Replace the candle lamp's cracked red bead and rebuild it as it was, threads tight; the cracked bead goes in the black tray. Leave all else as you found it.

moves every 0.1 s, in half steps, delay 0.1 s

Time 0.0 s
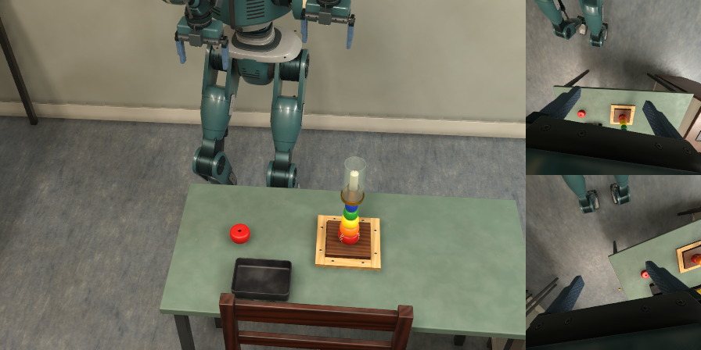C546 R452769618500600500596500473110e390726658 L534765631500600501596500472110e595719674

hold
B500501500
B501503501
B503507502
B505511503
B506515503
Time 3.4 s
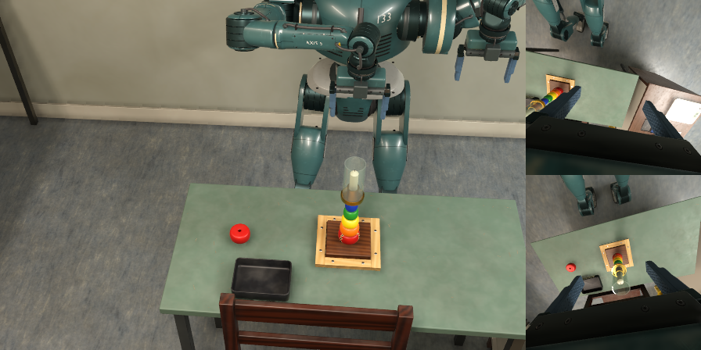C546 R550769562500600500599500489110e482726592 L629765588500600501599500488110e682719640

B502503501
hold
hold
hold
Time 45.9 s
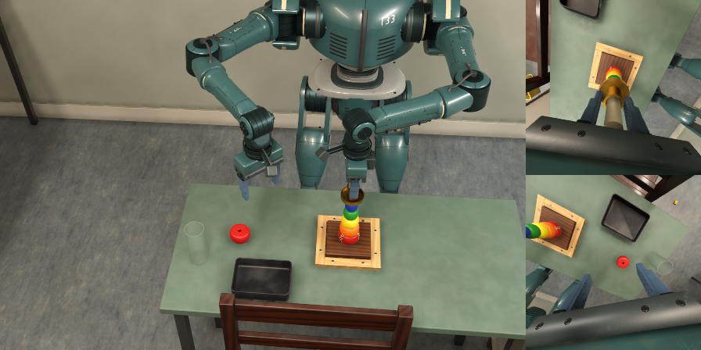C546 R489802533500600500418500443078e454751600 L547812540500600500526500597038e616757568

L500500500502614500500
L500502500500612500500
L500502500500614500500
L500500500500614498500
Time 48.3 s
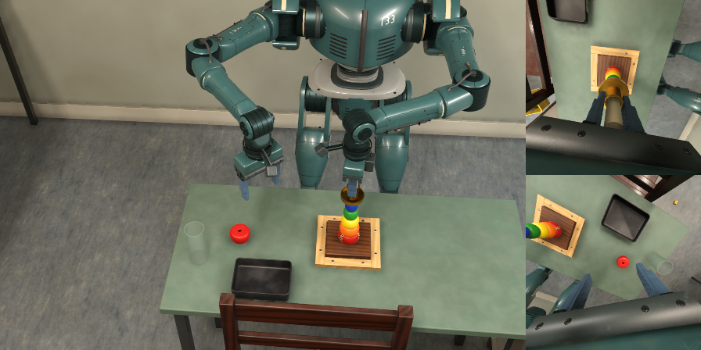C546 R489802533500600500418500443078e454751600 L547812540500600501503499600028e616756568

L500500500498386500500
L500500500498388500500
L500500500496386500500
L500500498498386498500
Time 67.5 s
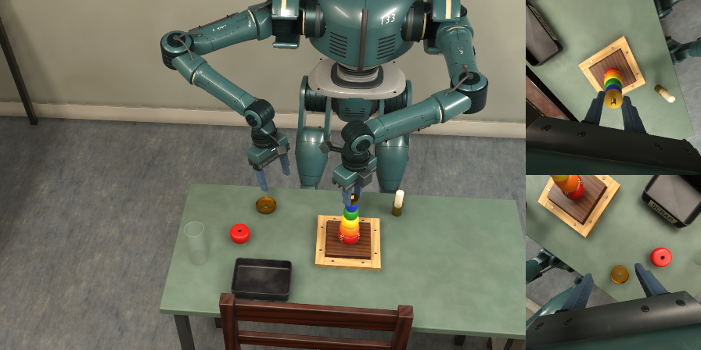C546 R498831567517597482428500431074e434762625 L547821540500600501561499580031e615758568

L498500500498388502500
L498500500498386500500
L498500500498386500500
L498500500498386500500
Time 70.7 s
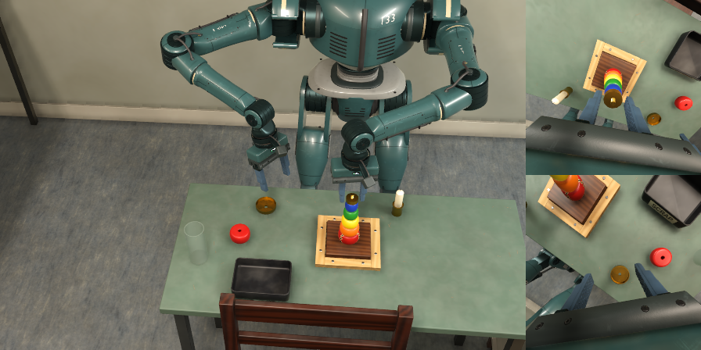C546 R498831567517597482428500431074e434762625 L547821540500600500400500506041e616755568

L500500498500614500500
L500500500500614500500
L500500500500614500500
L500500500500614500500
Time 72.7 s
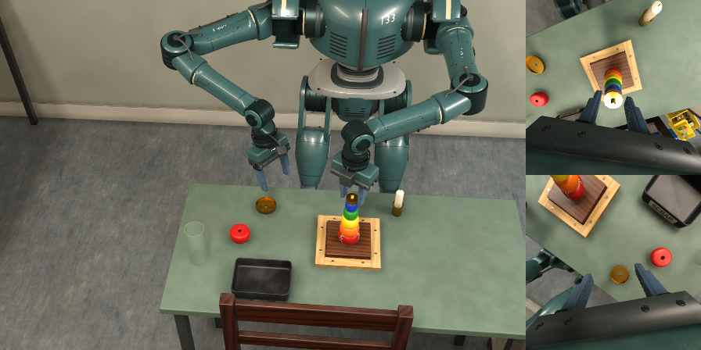C546 R498831567517597482428500431074e434762625 L547821540500600501579500438041e615759568

L500500500500452500483e500492502
L500500500498406500500
L500500500498388500500
L500500500498388502500
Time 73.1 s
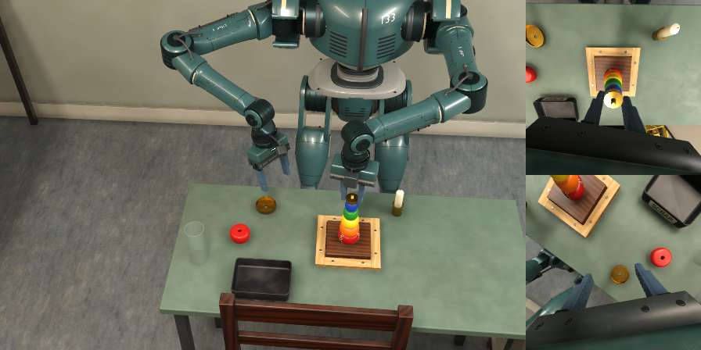C546 R498831567517597482428500431074e434762625 L547821540500600500599500487031e615758568

L500500500500386502500
L500500500500386502500
L498500500500386502490
L498500500498386502500
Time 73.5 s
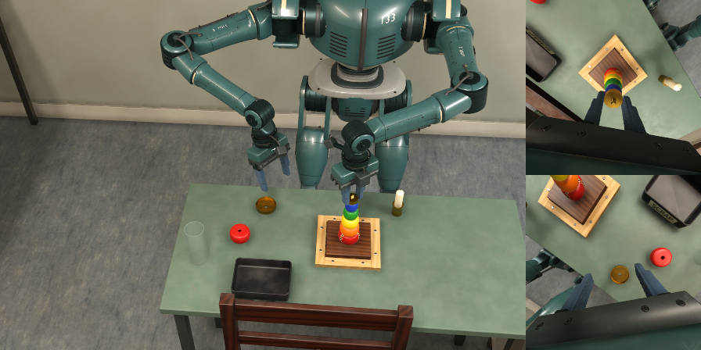C546 R498831567517597482428500431074e434762625 L547821540500600501582500557031e616758568

L498500500498386500500
L498500500498386502500
Re500502500 L498500500498386502500e502492500
L498500500498386502500
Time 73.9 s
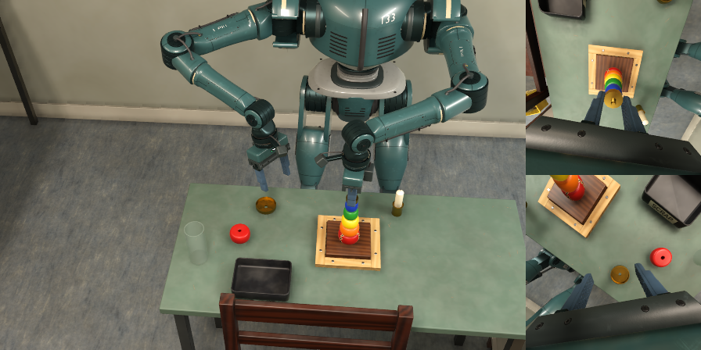C546 R498831567517597482428500431074e434762625 L547821540500600501513499599031e616757568

L498500498498386500500
L498500498498386500500
L498500498498386500500
L498500498498386500500
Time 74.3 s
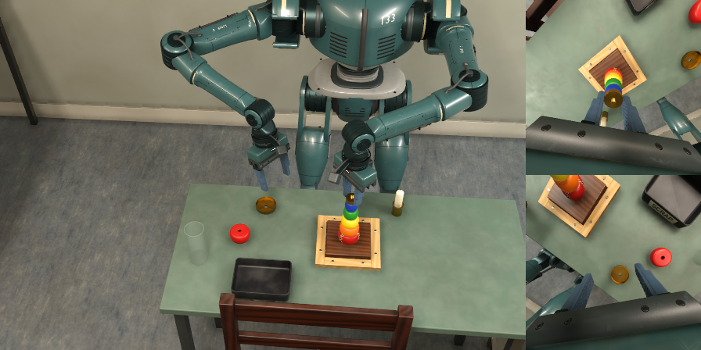C546 R498831567517597482428500431074e434762625 L547821540500600501428499569031e616756568

L498500498498388500500
L500500498498386500500
L500500498498386500500
L500500498498386500500
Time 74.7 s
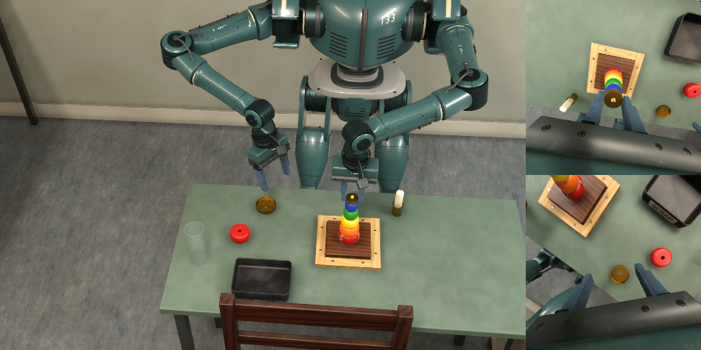C546 R498831567517597482428500431074e434762625 L547821540499600500400499504031e616756568

L500500498498386500500
L500500498498386500500e496488500
L500500498498386500500
L500500498498386500500
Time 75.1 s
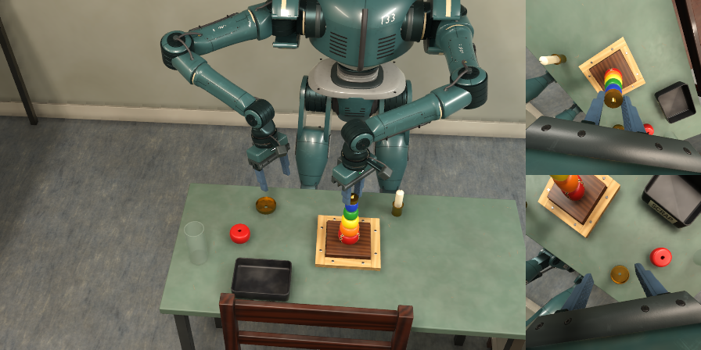C546 R498831567517597482428500431074e434762625 L547821540500600500430500428031e615754568

L500500498498386500500
L500500498498394500500
L500500500498432500500
L500500500498474500500
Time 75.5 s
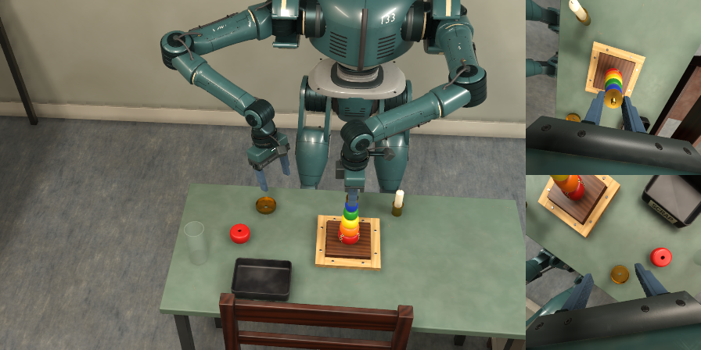C546 R498831567517597482428500431074e434762625 L547821540501600501503501400031e614753568

hold
hold
L500500500498546500510
L500500500500592500500
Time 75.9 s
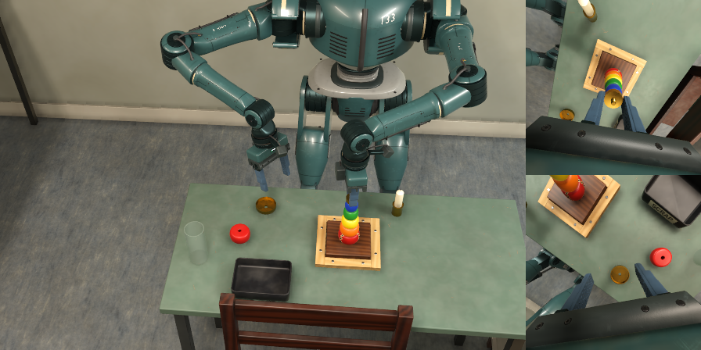C546 R498831567517597482428500431074e434762625 L547821540500600501502501400033e614753568

L500500500500612500500
L500500498500614500500
L500502500500614498500
L500502500500614498500
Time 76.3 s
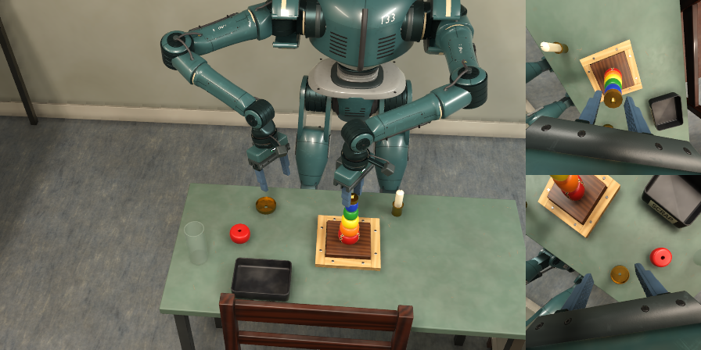C546 R498831567517597482428500431074e434762625 L547821540500600500429500430041e615754568

L500500500500614500500
L500500500500614500500
L500500500500612500500
L500500500500614498500
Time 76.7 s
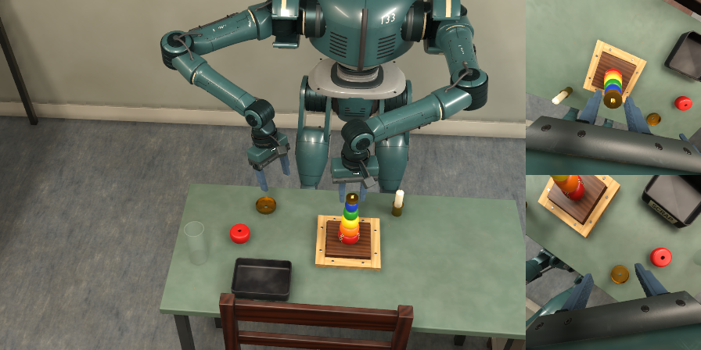C546 R498831567517597482428500431074e434762625 L546821540500600500401500516041e615756568

L502500500500614498500
L500500500502614500500
L500500500502614500500
L500500500500614500500
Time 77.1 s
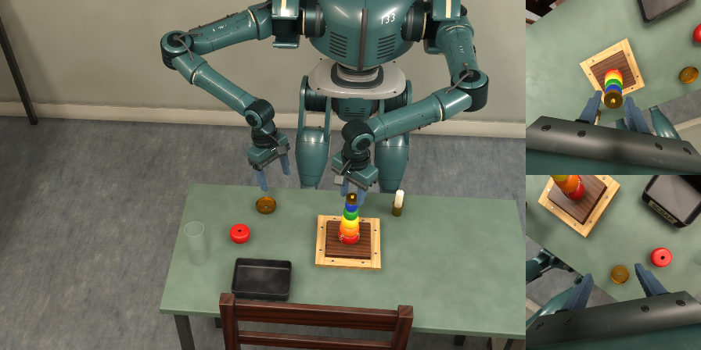C546 R498831567517597482428500431074e434762625 L547821540500600500437500578041e616756568

L500500500500614498500
L500500500500614498500
L500500500502612500500
L500500500502612500500
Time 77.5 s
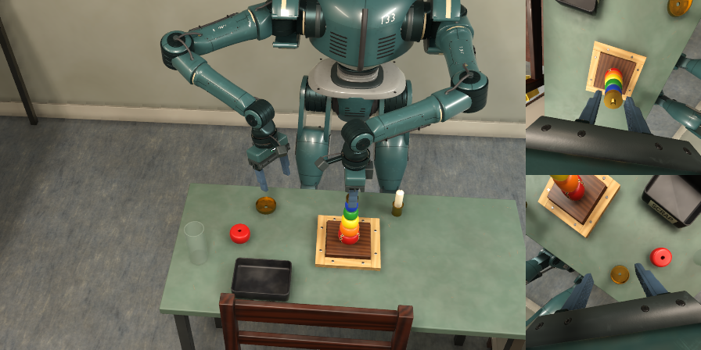C546 R498831567517597482428500431074e434762625 L547821540500600500526500597041e616757568

L500500500500614500500
L500500500500614500500
L500500500500614498500
L500500500500614498500
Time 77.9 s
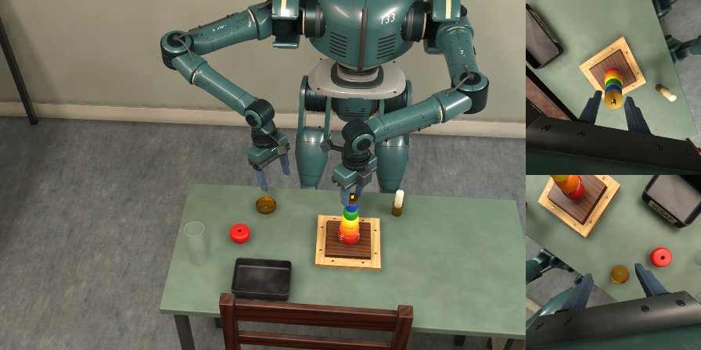C546 R498831567517597482428500431074e434762625 L547821540499600500583500555041e616758568

L500500500502614500500
L502500500502612500500
L502500500500612498500
L500500500500606498500
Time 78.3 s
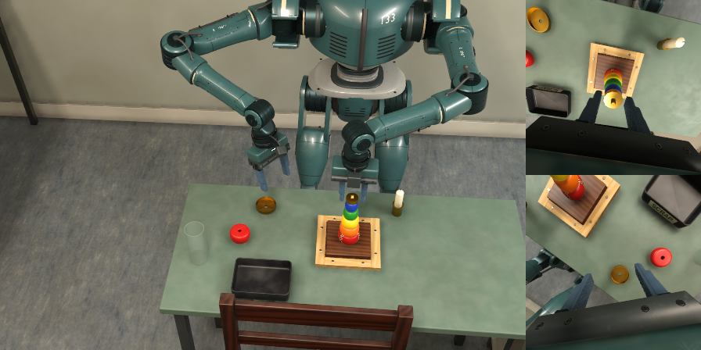C546 R498831567517597482428500431074e434762625 L547821540500600500594500465041e616758568

L498500500500568500500
L500500500500526500500
hold
L500500500
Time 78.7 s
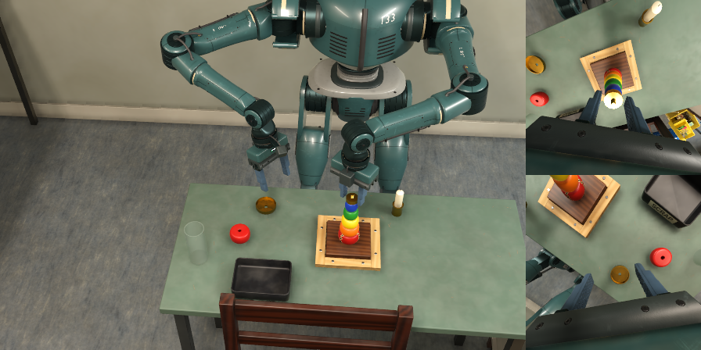C546 R498831567517597482428500431074e434762625 L547821540500600500579500438041e616759568

L500500500500492500483
L500500500500454500500
Re500500500 L500500500500412502500e500492500
L500500498500390502500
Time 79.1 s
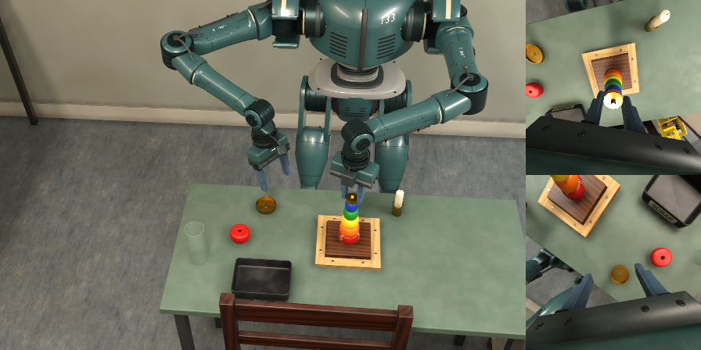C546 R498831567517597482428500431074e434762625 L547821540500600500594500467031e616758568

L500500498500386500500
L500500498498386500500
L500500498498386500490
L500500498498386500500
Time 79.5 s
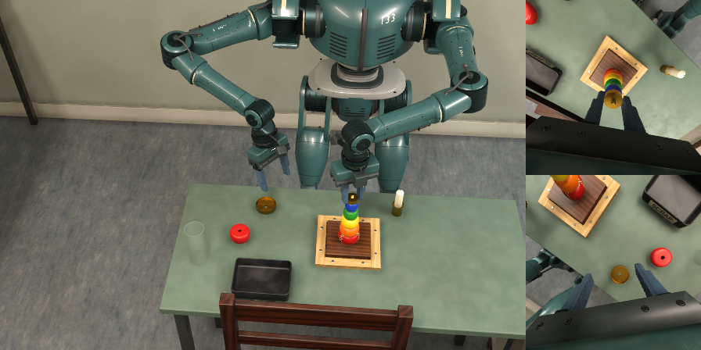C546 R498831567517597482428500431074e434762625 L547821540500600501592500538031e615757568

L500500498498386502500
L500500498498386502500
L500500498498386502500
L500500498498386500500
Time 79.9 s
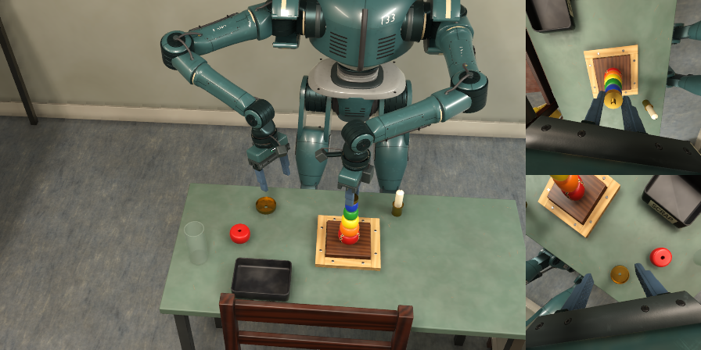C546 R498831567517597482428500431074e434762625 L547821540500600501523499597031e616757568

L500500498498386500500
L500500498498388500500
L500500500496386500500
L500500500496386500500e500488500
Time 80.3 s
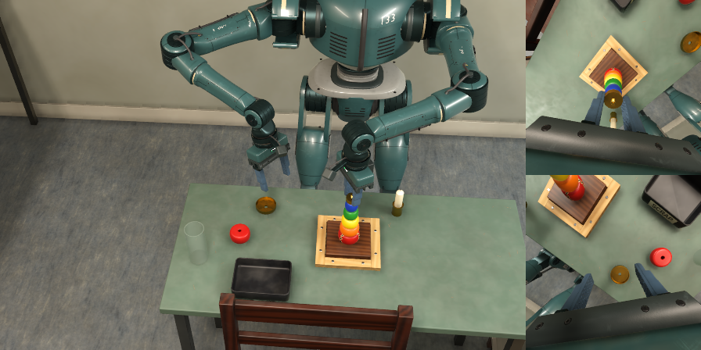C546 R498831567517597482428500431074e434762625 L547821540500600501453499588031e616757568

L500500500498386500500
L500500500500388500500
L500500500500386500500
L500500500498386500500
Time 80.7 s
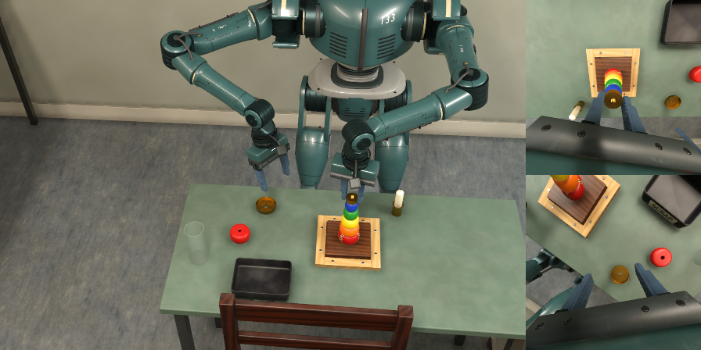C546 R498831567517597482428500431074e434762625 L547821540500600500401500514031e616755568

L500500500498386500500
L500500500500386500500
L498500500500386502500
L498500500498386502500
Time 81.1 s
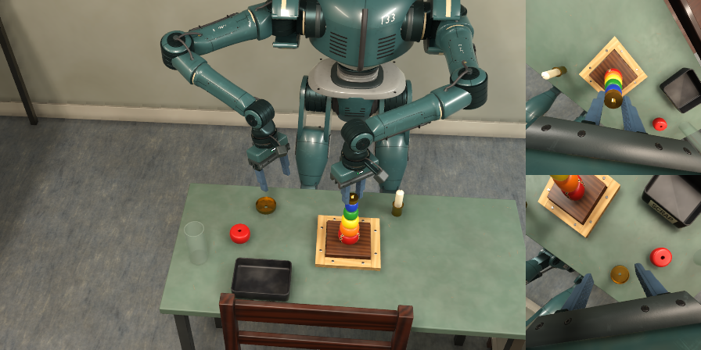C546 R498831567517597482428500431074e434762625 L547821540501600500423500436031e615754568

L498500500498386502500
L498500500498386502500e496486500
L498500500498394502500
L498500500498432500500
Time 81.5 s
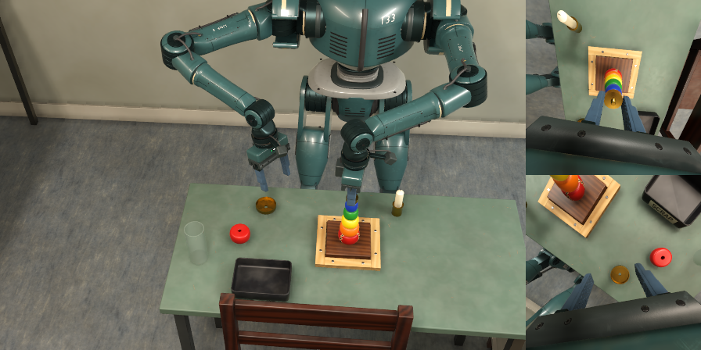C546 R498831567517597482428500431074e434762625 L547820540501600500485501401031e615753568

hold
hold
hold
L498500500500546500510
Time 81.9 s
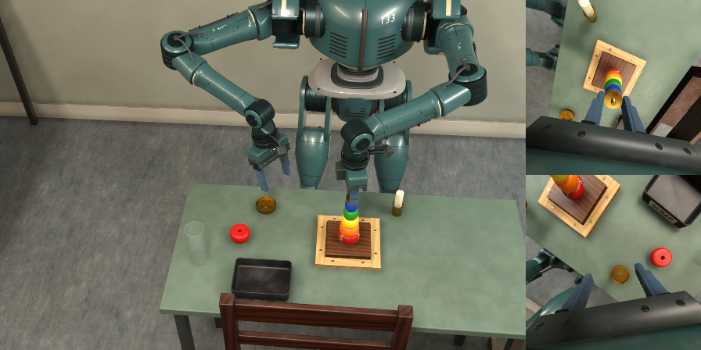C546 R498831567517597482428500431074e434762625 L547820540501600501505501400031e614752568

L498500500500592500500
L500500500500614500500
L502500498500614500500
L502500498500614500500
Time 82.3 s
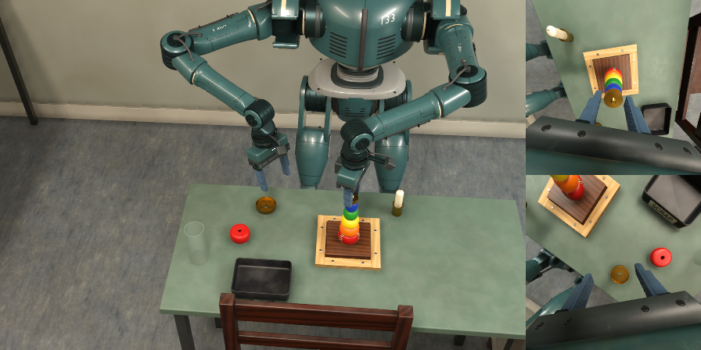C546 R498831567517597482428500431074e434762625 L546820540500600500437500423041e615754568

L500500500500614500500
L500502500500614500500
L500502500500614498500
L500500500500614498500
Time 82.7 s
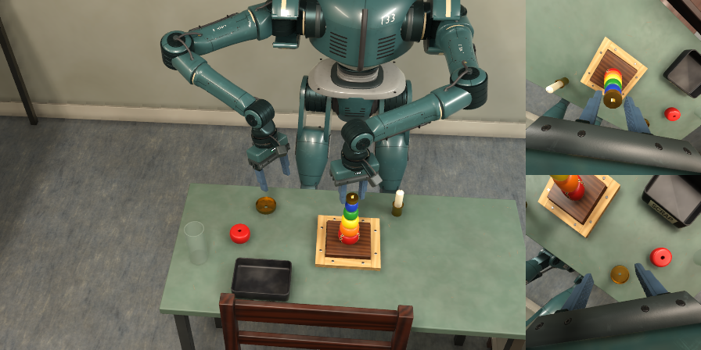C546 R498831567517597482428500431074e434762625 L547821540500600500400500495041e615755568

L500498500500614500500
L502500500500614500500
L502500500500614500500
L500500500502614498500
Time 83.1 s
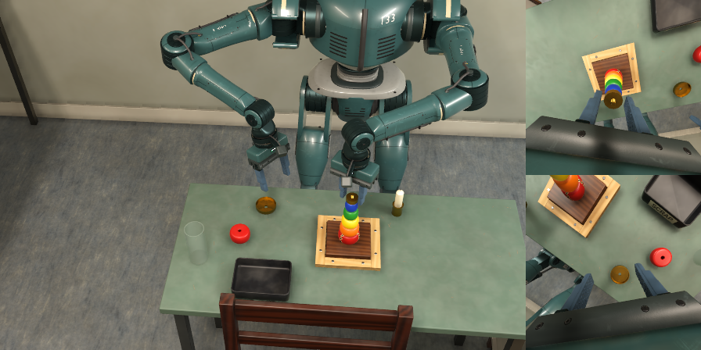C546 R498831567517597482428500431074e434762625 L547820540499600499429500571041e616756568

L498500500502614498500
L498500500500614500500
L500500500500614500500
L502500500500614500500
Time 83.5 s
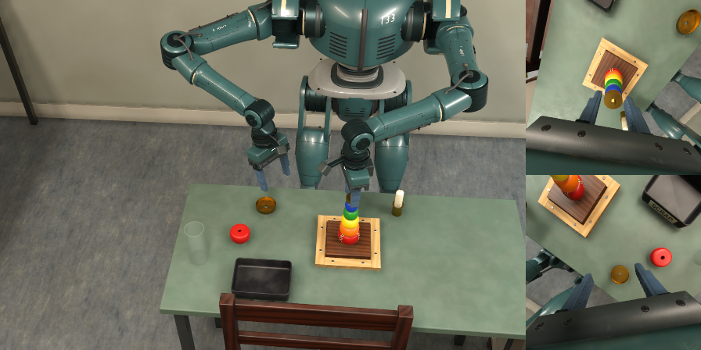C546 R498831567517597482428500431074e434762625 L546820540499600500495500600041e616757568

L500500500502614500500
L500500500502614498500
L500500500500614498500
L500500500500612500500
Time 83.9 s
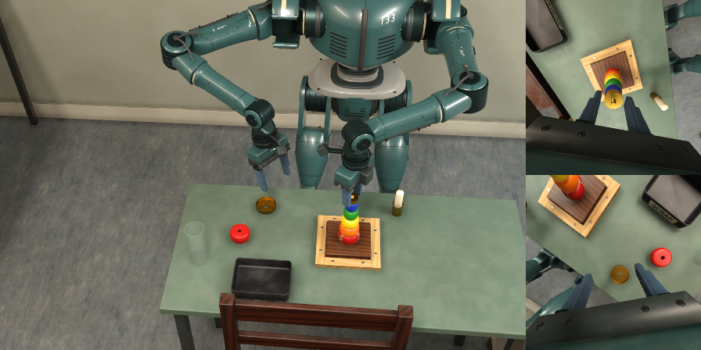C546 R498831567517597482428500431074e434762625 L547820540500600500571500571041e616758568

L500500500500612500500
L500500500502614500500
L500500500502614498500
L500502500500614498500
